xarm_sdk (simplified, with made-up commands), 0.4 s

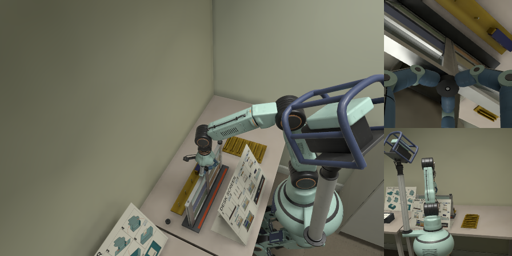R 410 58 246, 0 0 -100, -8 -100 0, 22, tips 0 -20 132, 17 9 131, -16 10 132. Base. Camera 213 721 1266, 24 -65 -72, -96 -27 -8
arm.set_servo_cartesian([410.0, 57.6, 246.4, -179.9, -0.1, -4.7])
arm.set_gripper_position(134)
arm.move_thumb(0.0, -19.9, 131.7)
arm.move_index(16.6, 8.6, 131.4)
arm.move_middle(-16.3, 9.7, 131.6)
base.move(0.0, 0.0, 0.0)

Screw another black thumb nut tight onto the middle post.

arm.set_servo_cartesian([410.0, 57.5, 247.4, -179.8, -0.1, -55.5])
arm.set_gripper_position(46)
arm.move_thumb(0.0, -16.0, 129.5)
arm.move_index(10.6, 6.3, 128.1)
arm.move_middle(-10.8, 6.5, 127.5)
